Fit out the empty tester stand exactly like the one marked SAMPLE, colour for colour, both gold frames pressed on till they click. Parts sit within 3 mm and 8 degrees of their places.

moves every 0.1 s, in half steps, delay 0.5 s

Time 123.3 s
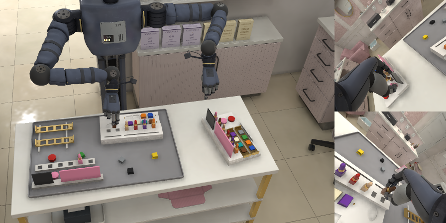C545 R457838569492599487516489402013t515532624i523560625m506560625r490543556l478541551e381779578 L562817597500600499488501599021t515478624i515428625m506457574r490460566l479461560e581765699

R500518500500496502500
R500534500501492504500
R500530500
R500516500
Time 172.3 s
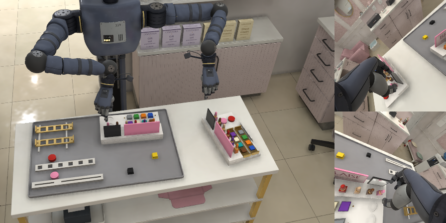C545 R444829565502600500474501403032t515514624i515579625m507544574r491540566l479539559e371761578 L562817597500600499488501599021t515478624i515428625m506456574r490460566l479461560e581765699

R430500416500532502500
R430502416500532500500
R429506418500530500500
R429510418498530502500
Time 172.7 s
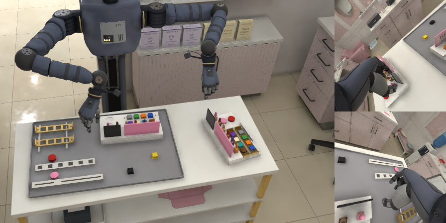C545 R429830547502600500453501412032t515514624i515579625m507544574r491540566l479539559e362761581 L562817597500600499488501599021t515478624i515428625m506456574r490460566l479461560e581765699

R433522421498530502500
R436536423500528500500
R444558433500526500500
R457574444498522502500
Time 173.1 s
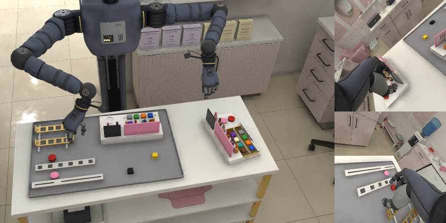C545 R414830528501600500434501425032t515515624i515579625m507544574r491540566l479539559e359762582 L562817597500600499488501599021t515478624i515428625m506456574r490460566l479461560e581765699

R471582463498516502500
R486576481498510502500
R495558495
R500536500498502500500
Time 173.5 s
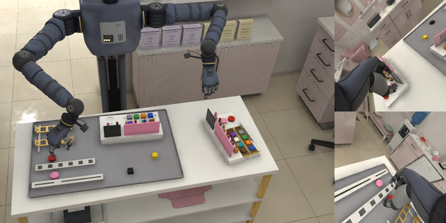C545 R399836512501600501419501441032t515515624i515579625m507544574r491540566l479539559e364768580 L562817597500600499488501599021t515478624i515428625m506456574r490460566l479461560e581765699

R500516500
R502506500
hold
hold
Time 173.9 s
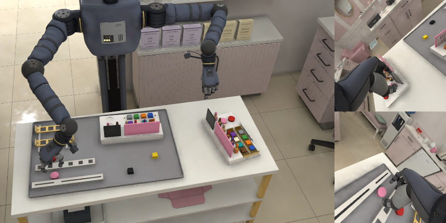C545 R393853505500600500413500450032t515515624i515579625m507544574r491540566l479539559e371777579 L562817597500600499488501599021t515478624i515428625m506456574r490460566l479461560e581765699

hold
hold
R500512502t500505500i500495500
R498524502
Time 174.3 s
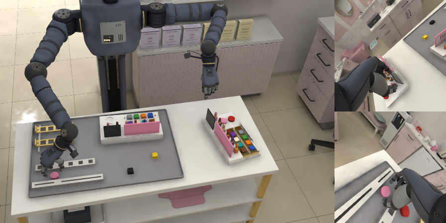C545 R393856505500600500413500451032t515515624i515579625m507544574r491540566l479539559e372778579 L562817597500600499488501599021t515478624i515428625m506456574r490460566l479461560e581765699

R498524500502500500500t500505500i500495500
R498514500t500504500i500495500
Ri500495500
Rt500503500i500495500
Rt500503500i500495500
R500498500t500501500i500498500
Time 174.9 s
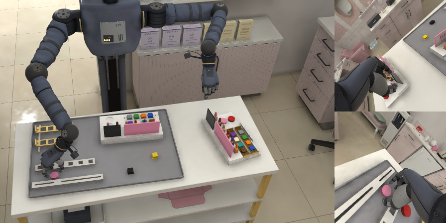C545 R393859505500600500413500451026t515519624i515575625m507544574r491540566l479539559e373780579 L562817597500600499488501599021t515478624i515428625m506456574r490460566l479461560e581765699

R500492500t500505499i501494498m500500499r499500499l500500499
R502484502t501510498i502489497m500500497r499500497l500500497
R506474509t501513497i502488497r500500497
R514466521498500500500m500500497r500500497l501500497
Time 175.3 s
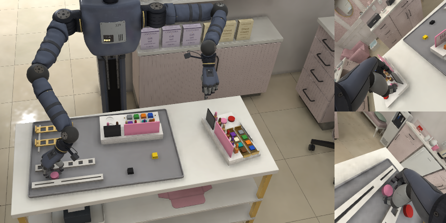C545 R393860505500600500413500451020t515521624i515570626m507544574r491540566l479539559e373781579 L562817597500600499488501599021t515478624i515428625m506456574r490460566l479461560e581765699

R530458541i501488497m500500497r500500497
R544456562496502499500m500500497l501501498
R553454577496504499500m500500497r500500497l500500498
R557456581496504499500
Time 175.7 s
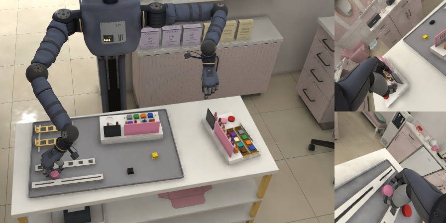C545 R394857506500600500413500451019t515522624i516568625m507544571r490540563l479539557e372779579 L562817597500600499488501599021t515478624i515428625m506456574r490460566l479461560e581765699

R559458582496502499500m500500497r500501497l500500498
R558462584498502500500
R558462584498504500500m500500497r500501498l500501498
R560462584496504497500
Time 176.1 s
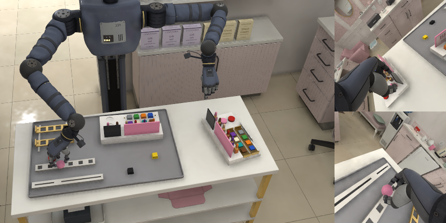C545 R402848518500600497412499452018t515523624i515569625m507544568r490540560l479540554e366773580 L562817597500600499488501599021t515478624i515428625m506456574r490460566l479461560e581765699

R561460582496502497500e533464489
R560460584498502500500m500501499r499501499l500501499e550436488
R560460584498504500500e566428489
R562464584496504499500e573424495
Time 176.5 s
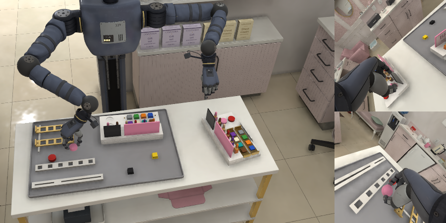C545 R415839535501600494411498454018t515523624i515569625m507544565r490541557l479540552e366769580 L562817597500600499488501599021t515478624i515428625m506456574r490460566l479461560e581765699

R562474586r500502499e582424501
R561486588498502500500e593438505
R558512584496504499500e593474505
R554542575
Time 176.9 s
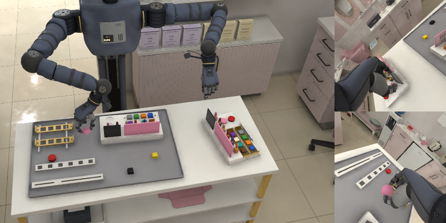C545 R428831553502599490411497455019t515523624i515569625m507545563r490542556l478541551e375758578 L562817597500600499488501599021t515478624i515428625m506456574r490460566l479461560e581764699

R541572558500502500500
R527588536498502500500
R514590521e531574496
R506578509e516566499 Le500500500
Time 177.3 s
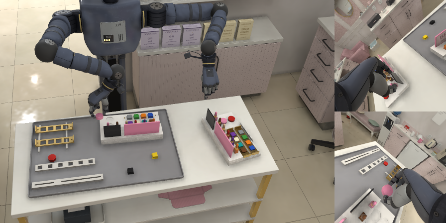C545 R441828571502599486410496457019t515523624i515569625m507545563r490543555l478542551e393746578 L562817597500600499488501599021t515478624i515428625m506456574r490460566l479461560e581765699

R501558504
R500536502
R500514500
hold
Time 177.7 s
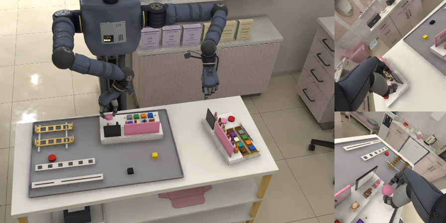C545 R447845580502599485409495458019t515523624i515569625m507545563r490543555l478542551e406760578 L562817597500600499488501599021t515478624i515428625m506456574r490460566l479461560e581764699

hold
hold
R498506500500502500500
R498514502
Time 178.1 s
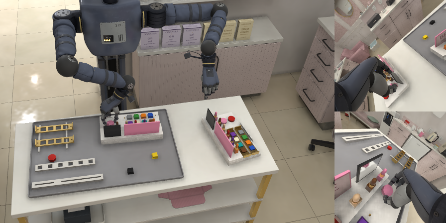C545 R447854580502599485409496458019t515523624i515569625m507545563r490543555l478542551e407766578 L562817597500600499488501599021t515478624i515428625m506456574r490460566l479461560e581765699

R497512504
R497504504502500500500
R500502500510500500500
R501504496516500501500
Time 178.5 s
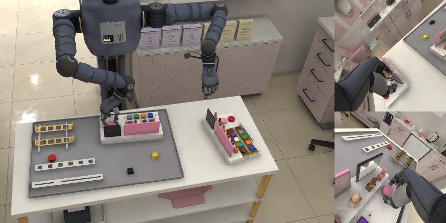C545 R447855580502599485409496459019t515523624i515569625m507545563r490543555l478542551e407767578 L562817597500600499488501599021t515478624i515428625m506456574r490460566l479461560e581765699

R499504494520500504500
R499504494520500504500
R501504494512500500500
hold
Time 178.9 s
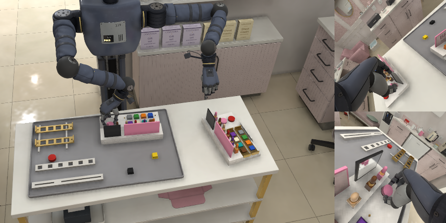C545 R447856581502599488409497459019t515523624i515569625m507545563r490543555l478542551e407768578 L562817597500600499488501599021t515478624i515428625m506456574r490460566l479461560e581765699

R500500500500500500500
hold
Rt500509498i501491498
Rt500503500i500497500
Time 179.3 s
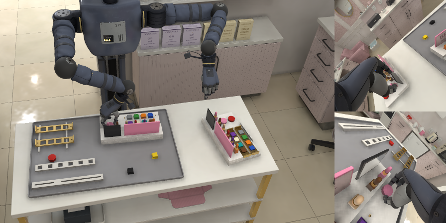C545 R447857580500600500409500459019t515523624i515569625m507545563r490543555l478542551e405768577 L562817597500600499488501599021t515478624i515428625m506456574r490460566l479461560e581765699

R500498500t500499500i500501500
Rt500498500i500502500
R500498500t500497500i500503500
R500490500t500496500i500504500
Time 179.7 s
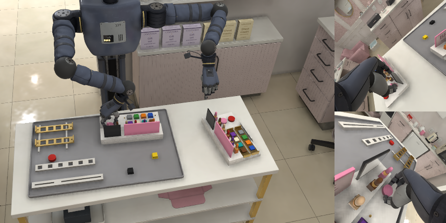C545 R447857580500600500409500459019t515522624i515569625m507545563r490543555l478542551e405768577 L562817597500600499488501599021t515478624i515428625m506456574r490460566l479461560e581765699

R500480500t500495500i500507500m500499505r500498504l500499504
R500468502i500506500m500499506l500499503
R498454502m500500506r500498507l501498505
R498436500m499500506r500499504l500500503
R500420500i500501500m499500505l500501503
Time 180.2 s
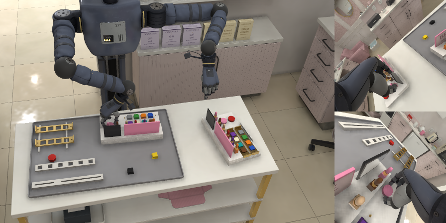C545 R447857580500600500409500459024t515519624i515572625m507545563r490543555l478542551e405768577 L562817597500600499488501599021t515478624i515428625m506456574r490460566l479461560e581765699

R500410500r500500502l500500502
R500406500m500500502r500500502
R500406500r500500502e484440507
R500408500r500500502l501500501e493422515
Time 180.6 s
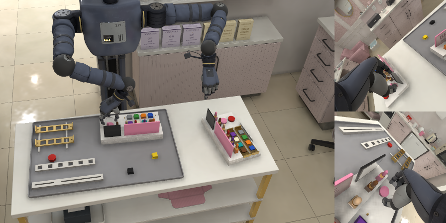C545 R447849580500600500409500459031t515515624i515578625m507544569r490541562l478540555e403761577 L562817597500600499488501599021t515478624i515428625m506456574r490460566l479461560e581765699

R500420500e496428518
R500436500e498436520
R500456500l500499501e498450518
R500472500e501464515
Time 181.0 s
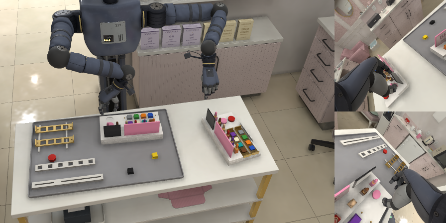C545 R447829580500600500409500459031t515515624i515579625m506544574r490541564l478540558e399749578 L562817597500600499488501599021t515478624i515428625m506456574r490460566l479461560e581765699

R498486500e501484506
Re500494502
hold
hold
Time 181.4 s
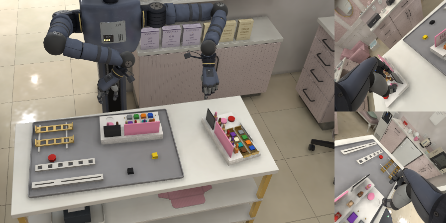C545 R447813580500600500409500459031t515515624i515579625m506544574r490541566l479540559e398735582 L562817597500600499488501599021t515478624i515428625m506456574r490460566l479461560e581765699

hold
R502502502502500498500
R502506509507502497500
R503512515514506493500e495506497
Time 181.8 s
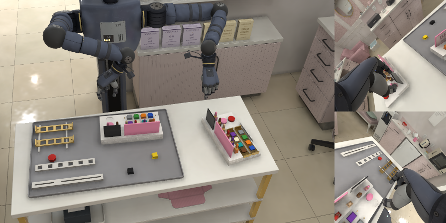C545 R447811580500600500409500459031t515515624i515579625m506544574r490541566l478539559e398733583 L562817597500600499488501599021t515478624i515428625m506456574r490460566l479461560e581765699

R505518524519508488500e489508496
R510522533526510485500e483512494
R514524542533514480500e481514494
R521524547538518475500e475520491
R529520555543522472500e469524490
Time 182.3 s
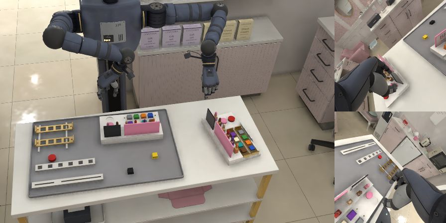C545 R448812582502600506408504461031t515515624i515579625m506544574r490541566l478539559e397733582 L562817597500600499488501599021t515478624i515428625m506456574r490460566l479461560e581765699

R537512559548526467500e465528491
R547500557551532462500e461530492
R556488553552538458500e457534491
R565474542554546456500e455538493
